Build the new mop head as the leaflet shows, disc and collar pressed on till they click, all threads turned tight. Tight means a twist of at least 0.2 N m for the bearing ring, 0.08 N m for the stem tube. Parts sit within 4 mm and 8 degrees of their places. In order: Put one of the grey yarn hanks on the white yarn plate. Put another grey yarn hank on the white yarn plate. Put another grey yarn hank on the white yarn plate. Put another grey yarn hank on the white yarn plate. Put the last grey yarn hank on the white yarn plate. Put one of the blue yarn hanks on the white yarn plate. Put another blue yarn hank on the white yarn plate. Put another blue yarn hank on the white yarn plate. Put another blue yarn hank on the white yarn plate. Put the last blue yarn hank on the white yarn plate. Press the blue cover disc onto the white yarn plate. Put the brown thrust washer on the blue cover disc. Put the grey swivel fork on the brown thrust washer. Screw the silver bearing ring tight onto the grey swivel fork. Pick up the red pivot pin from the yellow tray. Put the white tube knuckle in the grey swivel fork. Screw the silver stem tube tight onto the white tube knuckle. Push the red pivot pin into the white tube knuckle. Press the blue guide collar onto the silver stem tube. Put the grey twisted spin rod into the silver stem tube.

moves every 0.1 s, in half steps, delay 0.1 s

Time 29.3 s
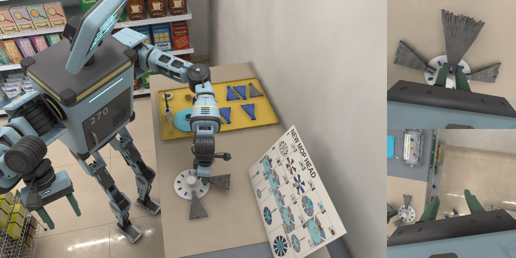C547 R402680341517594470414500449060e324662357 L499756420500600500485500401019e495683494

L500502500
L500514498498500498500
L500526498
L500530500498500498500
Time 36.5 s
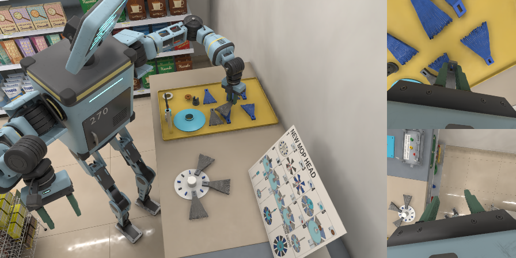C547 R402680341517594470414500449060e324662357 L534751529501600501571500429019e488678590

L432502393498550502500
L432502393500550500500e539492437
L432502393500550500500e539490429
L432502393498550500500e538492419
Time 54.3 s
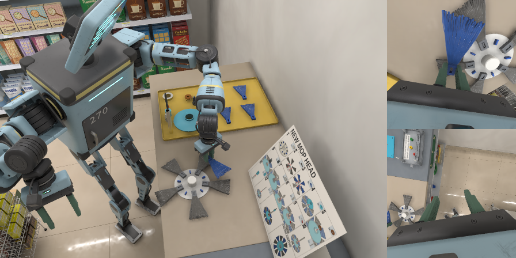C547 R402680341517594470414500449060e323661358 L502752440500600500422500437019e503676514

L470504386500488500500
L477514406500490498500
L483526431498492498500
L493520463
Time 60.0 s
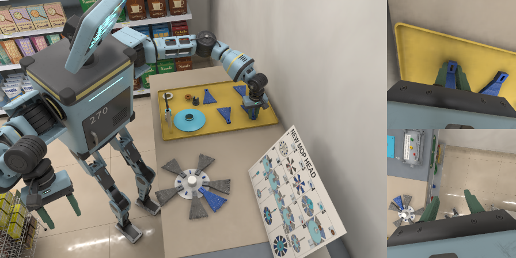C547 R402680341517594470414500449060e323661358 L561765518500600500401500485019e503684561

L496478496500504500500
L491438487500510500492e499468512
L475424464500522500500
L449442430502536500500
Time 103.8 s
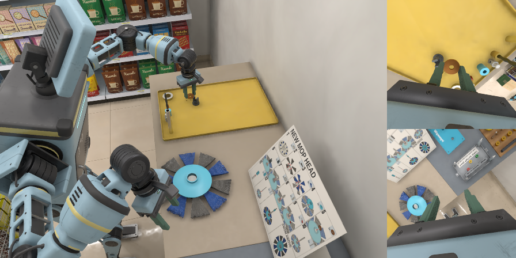C547 R473680342533594489469500405060e403661302 L482743536500600500413500451035e411674567

L521500377
L521500379e557496436
L521500379e555496430
L521500377e554500424
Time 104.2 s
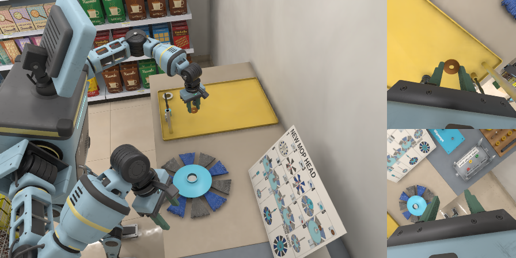C547 R473680342533594489469500405060e403661302 L487743509500600500413500451035e424674554

L515500377e550502421
L507500378e542502421
L497498377
L491500377
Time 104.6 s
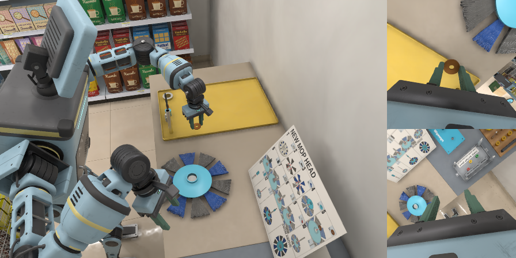C547 R473680342533594489469500405060e404662302 L490743482500600500413500451035e435674537

L489502377
L489498377
L487500377
L485502379
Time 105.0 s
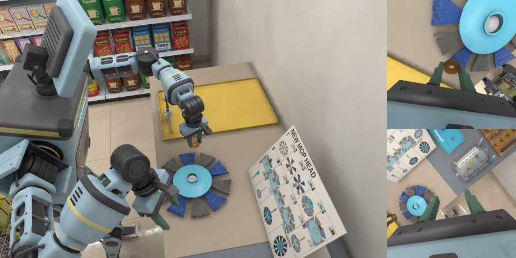C547 R473680342533594489469500405060e404661302 L488743455500600500413500451035e441675518

L487504379
L488512383
L491538409
L492556441
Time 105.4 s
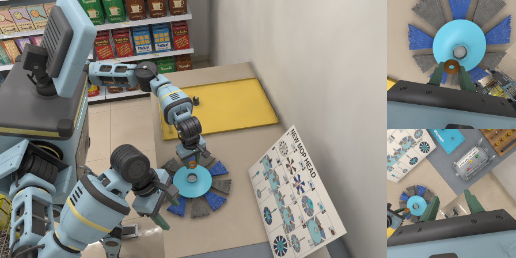C547 R473680342533594489469500405060e404661302 L485745429500600500413500451035e442678494

L498542474
hold
hold
hold
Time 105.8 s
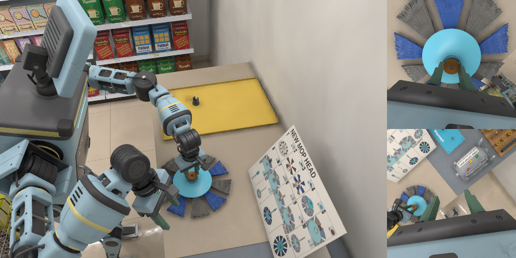C547 R473680342533594489469500405060e404661302 L485752424500600500413500451035e441683485

L498508502
L498514502502500502500
L498516502
L498512500
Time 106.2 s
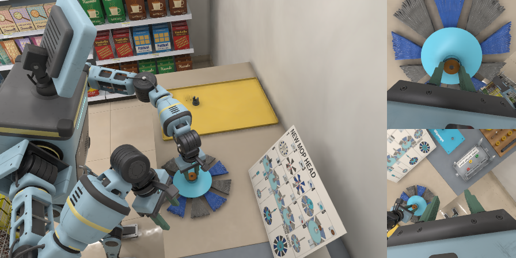C547 R473680342533594489469500405060e404661302 L484754424499600501413500451035e441684485

hold
hold
L500500502500500500510
hold
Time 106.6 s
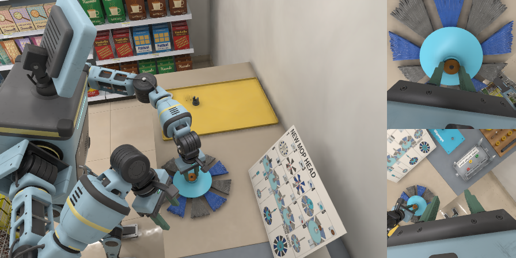C547 R473680342533594489469500405060e404661302 L484755424500600501413500451036e440685485

hold
hold
L502496502500502500500
L501470518500506500500
L501446540500512500500
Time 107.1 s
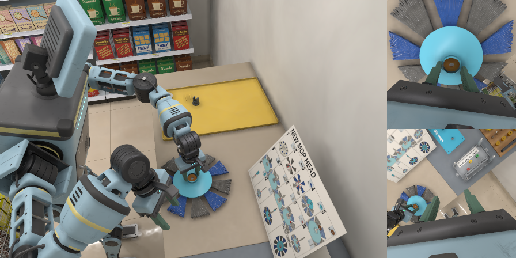C547 R473680342533594489469500405060e404662302 L484755425500600501412500452045e440685485

L504456579500520500500
L504484613500526500494e506474613
L505498629500528500500
L505500629500528500500
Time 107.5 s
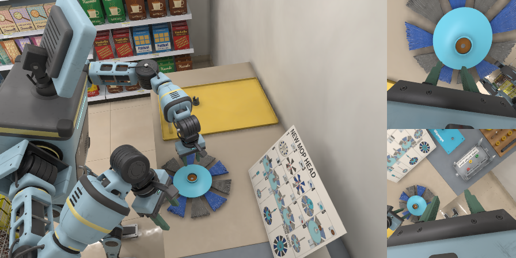C547 R473680342533594489469500405060e404661302 L485747440500600501406501465045e443678503

L505500629500530502500
L505500627500530502500
L505500627500528500500
L505500629500528500500
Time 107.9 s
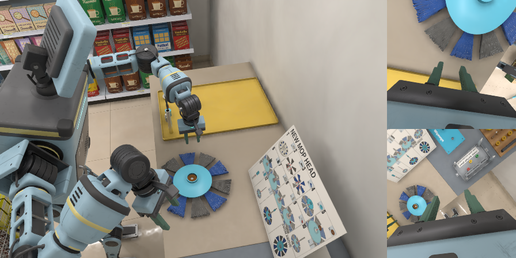C547 R473680342533594489469500405060e404661302 L485747469500600500401500486039e439677527

L505500629500530500500
L505500627500530500500e458494575
L505500627500528502500e457494567
L507500627500528502500e457498561
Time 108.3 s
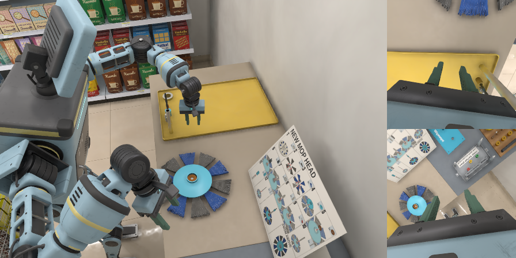C547 R473680342533594489469500405060e403661302 L486747497501600500400501509039e430676547

L505502627500530500500
L505500627500530500500
L507498629500530500500
L505504625500528500500
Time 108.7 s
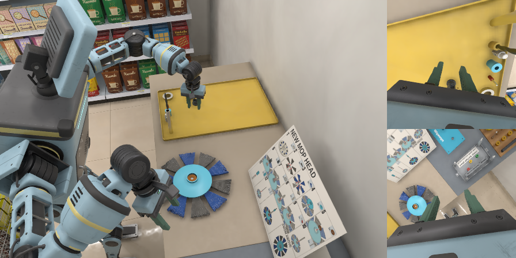C547 R473680342533594489469500405060e404662302 L487747525500600500405500530039e420676559

L504520607500526500500
L504534583502524500500
L503526546
L501508516
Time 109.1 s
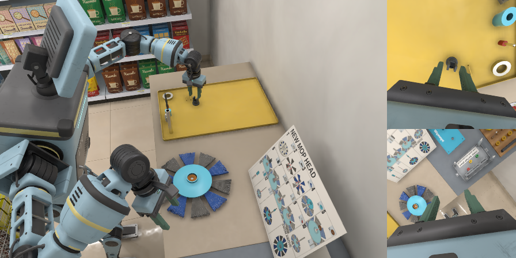C547 R473680342533594489469500405060e404662302 L488751549500600500412500548039e414679565

hold
hold
L502516498500502500500
L504530498498504500500
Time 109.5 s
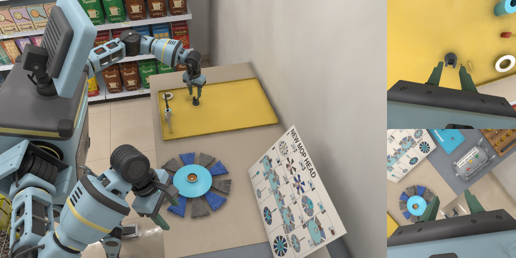C547 R473680342533594489469500405060e404662302 L488752551500600500413500549039e414680565

L502536498
L500530498e504506494
L500518500
L502504500500500498480
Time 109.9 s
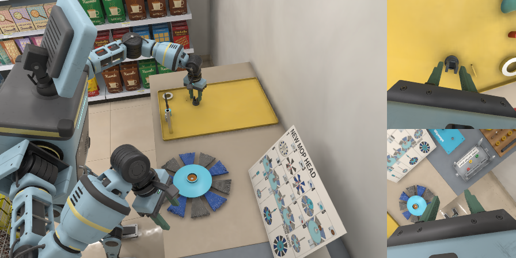C547 R473680342533594489469500405060e404662302 L488759550500600500414500551039e415682564

hold
hold
L500500500
L498494498
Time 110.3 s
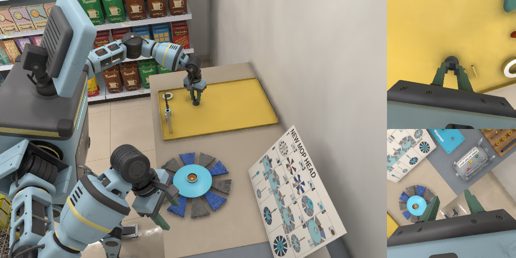C547 R473680342533594489469500405060e404661302 L488759550500600500414501551026e415682563

L499458488500506500492
L500422472500512500500
L497424434500518500500
L496450395500524502500
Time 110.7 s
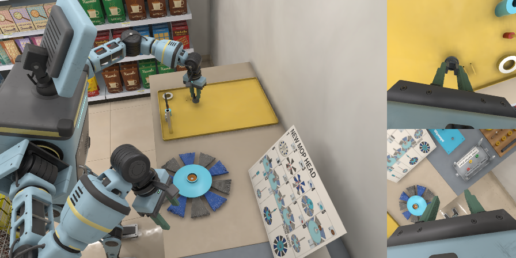C547 R473680342533594489469500405060e404661302 L488750547501600500416501555026e415679564

L495474375502526502500
L495490371500526500500e541488459
L495498369500526500500
L493498369500526500500
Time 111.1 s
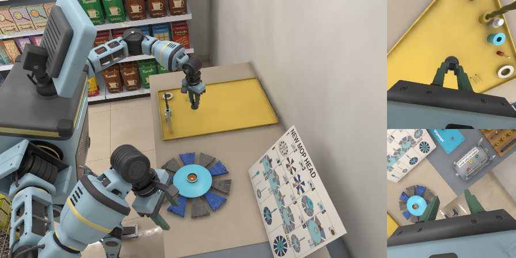C547 R473681342533594489469500405060e404662302 L487744522500600500428500569026e421675558

L493498369498524500500
L495498369498524500500
L495498369500526500500
L495498369500526500500e542496413
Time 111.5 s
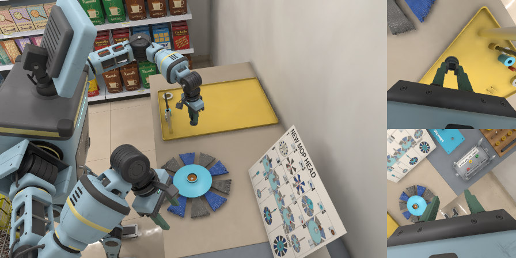C547 R473680342533594489469500405060e404662302 L486743493500600500442500582026e431675545

L495498369500524500500
L495496371500524500500
L493500371498526500500
L495498369498526500500
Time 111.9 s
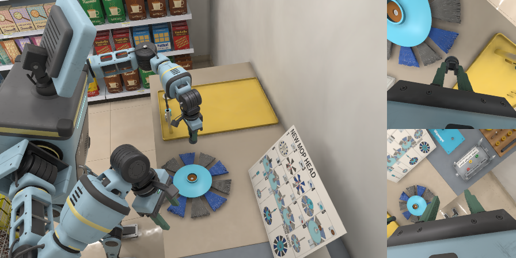C547 R473680342533594489469500405060e404661302 L486743465500600500459499591026e439675524

L495498369500524500500
L495500373500524498500
L496510389500522498500
L496518414500518500500
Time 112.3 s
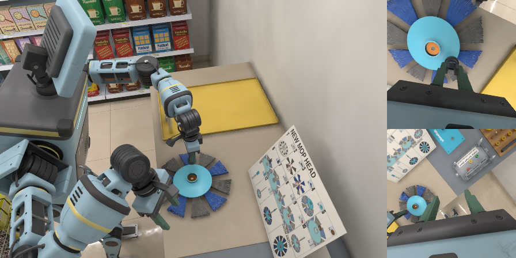C547 R473680342533594489469500405060e404661302 L485742436500600500477500597026e442677499

L497514452
hold
L502500502
hold
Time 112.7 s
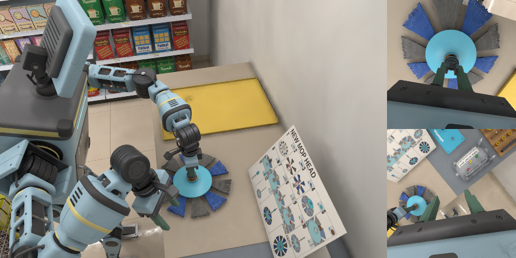C547 R473680342533594489469500405060e404661302 L484745424500600501485499599026e441680486

L500502500
L500510498498500500500
L502518498498502498500
L502520500
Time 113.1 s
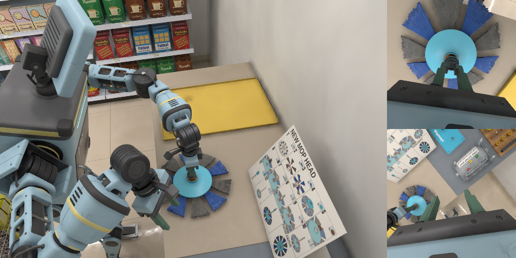C547 R473680342533594489469500405060e403661302 L484746424500600500485500599026e441680487

L502518500
L502516500
L500514498
L500508500
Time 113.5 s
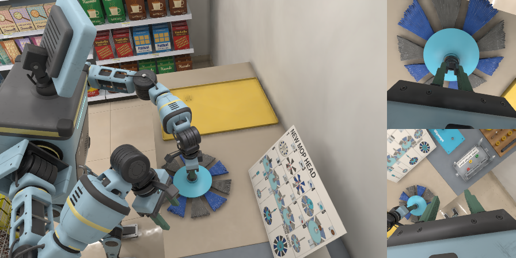C547 R473680342533594489469500405060e403661302 L485750424501600500486500599026e441683486

hold
L500502500
hold
L500502500500500500511
hold
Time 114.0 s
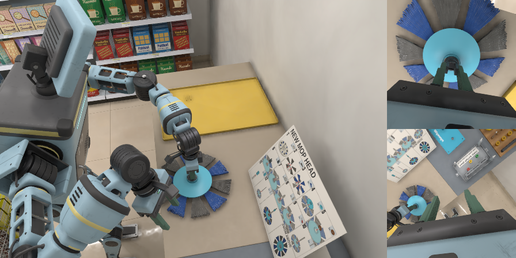C547 R473680342533594489469500405060e403661302 L485751424501600500486501599026e441683486

hold
hold
L500492500500498500500
L500456504500492500500
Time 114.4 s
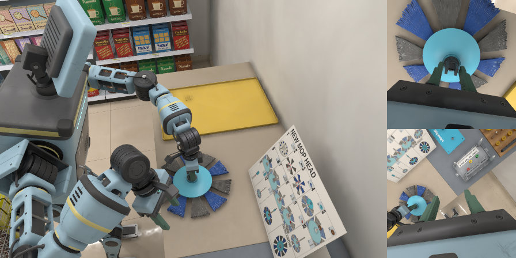C547 R473680342533594489469500405060e404661302 L485751424501600500486501599037e441683486

L501420514500482500500
L503414548500466500500
L502432584500454500531
L504460611500450500500e502462608
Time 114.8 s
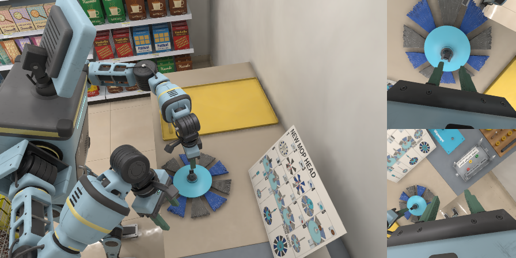C547 R473680342533594490469500405060e403661302 L485736431501600499467501594037e442675493

L503484625500452502500
L503498629500454502500
L505500629500454502500
L505500629502454500500
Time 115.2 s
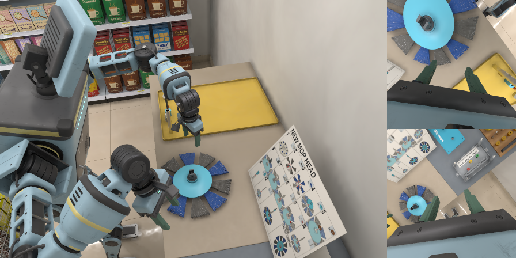C547 R473680342533594489469500405060e404661302 L485732458501600499436501577068e441670517

L503500629502454500500
L501500628500454502500
L499500628500454502500
L489500628502454500500e450492585
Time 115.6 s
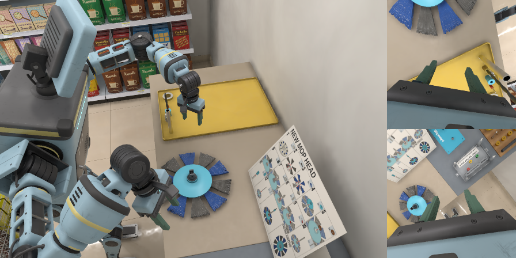C547 R473680342533594489469500405060e403661302 L486732486501600499413501549068e433670539

L475500625502454500500e442490584
L459498619500454500500
L447498617500454500500
L442500614500454502500
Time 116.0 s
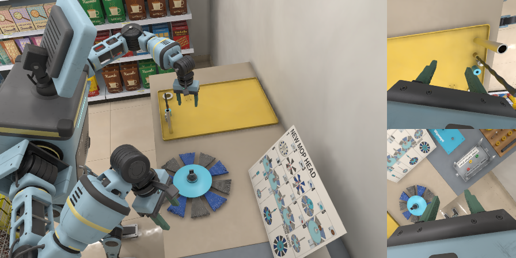C547 R473680342533594490469500405060e403661302 L479732513501600500401501516068e420668558

L440500614502454502500
L438500612502454500500
L438504612500454500500e406506555
L440518610500452502500e408510546
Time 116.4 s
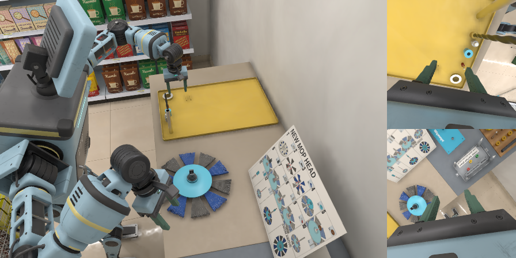C547 R473680342533594489469500405060e404661302 L465732538501600500402501481068e401670574

L442536602500450502500e415520536
L452564587500450500500e430526525
L463592570500452500500e453528515
L472602552500458500500e477524506
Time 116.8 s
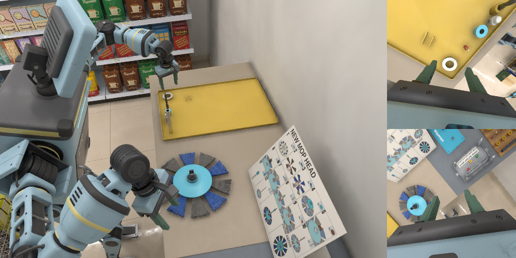C547 R473680342533594489469500405060e404662302 L453743559500600500416500446068e382674582

L479596539500466500500
L488558521502482500500
L497518508502494500500
hold
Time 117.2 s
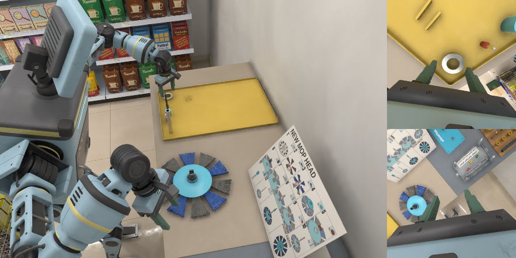C547 R473680342533594489469500405060e404662302 L449759566500600500429500430068e379679583

hold
hold
hold
L498512496
L496522494498502500500
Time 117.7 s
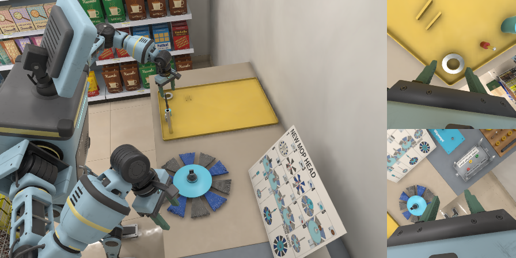C547 R473680342533594489469500405060e404662302 L449759566500600500429500430068e379679583

L496526494
L498524498
L500514500
L500504500500500500481
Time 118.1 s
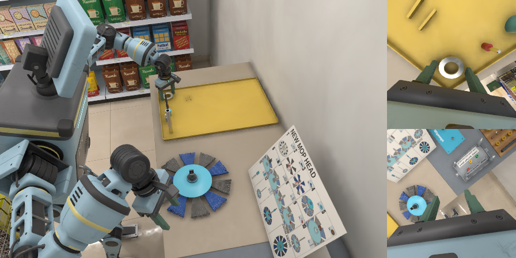C547 R473680342533594489469500405060e404662302 L449764565500600500428500430068e380680583

L500500500
hold
hold
L502494500500498500500
L507458492500488500492
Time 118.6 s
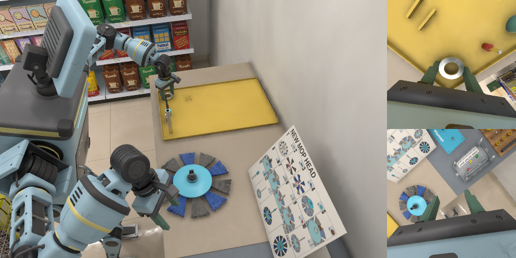C547 R473680342533594489469500405060e404662302 L449764565500600500428500430056e380680583

L516418479500476500500
L531400460500460500500
L544404443500446500500
L562430424500440502500e572472475
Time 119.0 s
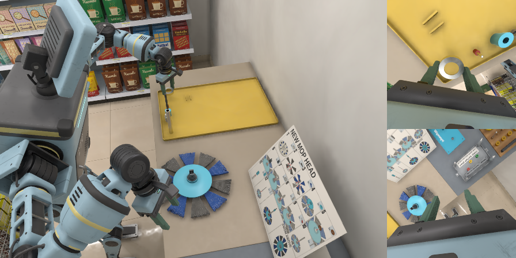C547 R473680342533594489469500405060e404662302 L452750560501600499442500418056e381677583

L573460409502438502500e595474461
L579484399502440500500e604484449
L576496395500442500500e598490443
L564502388500440500500e591494438
